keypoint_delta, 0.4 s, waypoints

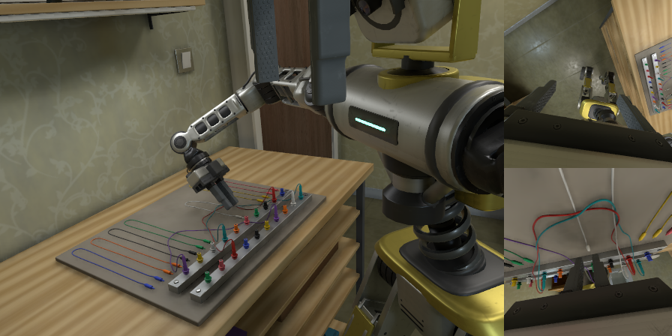R -102 456 945, 55 75 -37, 55 1 83, 17. L 27 44 308, 0 100 0, -29 0 96, 110. Base. Camera 1312, -3 36 93, 100 10 0

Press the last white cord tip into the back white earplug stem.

R518527491498501496503501503 L500500500
